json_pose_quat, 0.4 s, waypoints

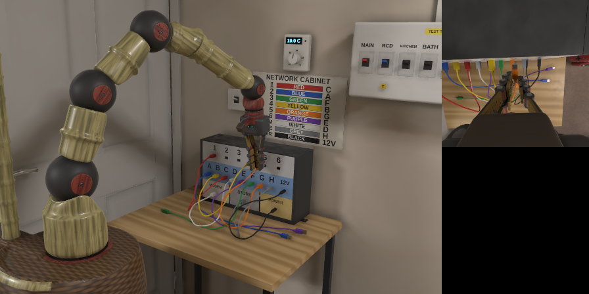R 663 -215 219, 17 -1 -99, -8 -100 -1, 13. Camera -710 -880 678, 83 49 -25, 51 -86 1
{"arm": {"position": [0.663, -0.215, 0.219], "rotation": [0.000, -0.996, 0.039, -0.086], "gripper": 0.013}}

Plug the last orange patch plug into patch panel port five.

{"arm": {"position": [0.665, -0.214, 0.218], "rotation": [0.000, -0.995, 0.038, -0.087], "gripper": 0.000}}
